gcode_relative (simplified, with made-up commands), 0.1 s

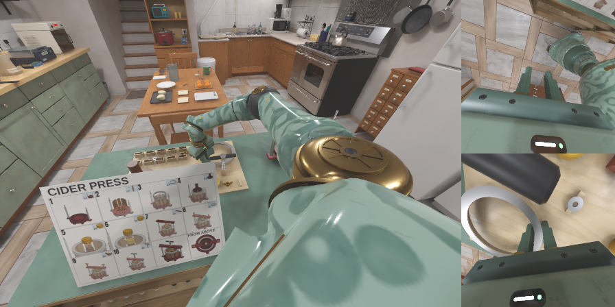R 491 -479 38, -2 -15 -99, 11 98 -15, 18. L 377 262 350, -1 0 -100, -66 -75 0, 26. Base. Head -58 42. Camera 93 -71 589, 40 -63 -67, -84 -54 0

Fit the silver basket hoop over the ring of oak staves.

T1 G91 G1 X-4.5 Y-8.3 Z20.2 A0.0 B0.0 C0.0 S0.0
